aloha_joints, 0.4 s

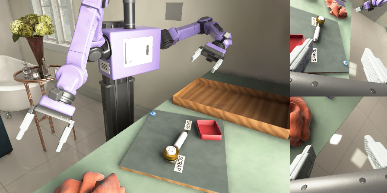R joints 149 1 -36 118 -82 -11 -102, 441 -583 149, 26 -64 -72, -43 -75 51, 94. L joints 135 66 46 118 1 -43 135, 474 104 264, 16 -92 -37, -90 -28 32, 94. Torso joints 689. Base. Camera 957 -625 497, -70 57 -43, 63 78 1
[2.352, 1.155, 0.805, 2.051, 0.026, -0.758, 2.364, 1.00, 2.602, 0.012, -0.634, 2.055, -1.428, -0.199, -1.784, 1.00, 0.689, 0.000, 0.000, 0.000]

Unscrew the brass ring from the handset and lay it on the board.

[2.353, 1.158, 0.803, 2.053, 0.025, -0.760, 2.365, 1.00, 2.519, 0.012, -0.173, 1.886, -1.307, -0.834, -1.539, 1.00, 0.689, 0.000, 0.000, 0.000]
